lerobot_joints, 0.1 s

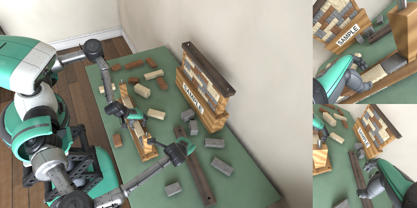R joints 119 79 -108 92 111 -60 -30, 529 -388 998, 0 0 -100, 79 61 0, 65, tips 14 7 124, 24 86 126, 6 86 126, -10 41 66, -21 39 60. L joints 103 6 -109 105 53 -79 108, 439 -100 869, 1 0 -100, -100 0 -1, 45, tips 16 -16 125, 24 -76 126, 7 -76 126, -10 -43 56, -22 -42 51. Torso joints 236. Base. Camera 277 -719 1837, 25 58 -78, 92 -40 0
{"right_j1.pos": 119.4, "right_j2.pos": 79.2, "right_j3.pos": -108.4, "right_j4.pos": 92.0, "right_j5.pos": 111.2, "right_j6.pos": -59.6, "right_j7.pos": -29.9, "right_grip.pos": 67, "right_thumb_x.pos": 14.5, "right_thumb_y.pos": 6.7, "right_thumb_z.pos": 124.3, "right_index_x.pos": 23.5, "right_index_y.pos": 86.1, "right_index_z.pos": 125.6, "right_middle_x.pos": 6.0, "right_middle_y.pos": 86.5, "right_middle_z.pos": 125.6, "right_ring_x.pos": -9.9, "right_ring_y.pos": 40.6, "right_ring_z.pos": 65.7, "right_little_x.pos": -21.0, "right_little_y.pos": 38.9, "right_little_z.pos": 59.6, "left_j1.pos": 103.2, "left_j2.pos": 6.4, "left_j3.pos": -109.3, "left_j4.pos": 104.6, "left_j5.pos": 52.7, "left_j6.pos": -79.1, "left_j7.pos": 107.8, "left_grip.pos": 47, "left_thumb_x.pos": 16.0, "left_thumb_y.pos": -16.0, "left_thumb_z.pos": 124.7, "left_index_x.pos": 23.8, "left_index_y.pos": -76.3, "left_index_z.pos": 125.6, "left_middle_x.pos": 7.0, "left_middle_y.pos": -76.3, "left_middle_z.pos": 126.0, "left_ring_x.pos": -10.0, "left_ring_y.pos": -42.6, "left_ring_z.pos": 56.2, "left_little_x.pos": -21.7, "left_little_y.pos": -41.6, "left_little_z.pos": 51.3, "t1.pos": 236.2, "forward.pos": 0.0, "left.pos": 0.0, "turn_left.pos": 0.0}

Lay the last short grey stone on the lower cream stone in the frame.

{"right_j1.pos": 116.1, "right_j2.pos": 79.2, "right_j3.pos": -107.9, "right_j4.pos": 86.9, "right_j5.pos": 118.4, "right_j6.pos": -62.6, "right_j7.pos": -45.7, "right_grip.pos": 67, "right_thumb_x.pos": 14.4, "right_thumb_y.pos": 6.2, "right_thumb_z.pos": 124.3, "right_index_x.pos": 23.5, "right_index_y.pos": 86.1, "right_index_z.pos": 125.5, "right_middle_x.pos": 5.9, "right_middle_y.pos": 87.1, "right_middle_z.pos": 125.6, "right_ring_x.pos": -9.9, "right_ring_y.pos": 40.4, "right_ring_z.pos": 65.0, "right_little_x.pos": -21.5, "right_little_y.pos": 39.0, "right_little_z.pos": 59.1, "left_j1.pos": 106.0, "left_j2.pos": 11.7, "left_j3.pos": -107.5, "left_j4.pos": 106.3, "left_j5.pos": 55.3, "left_j6.pos": -78.2, "left_j7.pos": 103.1, "left_grip.pos": 68, "left_thumb_x.pos": 15.0, "left_thumb_y.pos": -6.2, "left_thumb_z.pos": 124.7, "left_index_x.pos": 23.8, "left_index_y.pos": -87.1, "left_index_z.pos": 125.6, "left_middle_x.pos": 6.5, "left_middle_y.pos": -87.0, "left_middle_z.pos": 126.0, "left_ring_x.pos": -9.9, "left_ring_y.pos": -40.5, "left_ring_z.pos": 60.4, "left_little_x.pos": -21.2, "left_little_y.pos": -39.0, "left_little_z.pos": 55.4, "t1.pos": 236.3, "forward.pos": 0.1, "left.pos": 0.2, "turn_left.pos": 0.0}
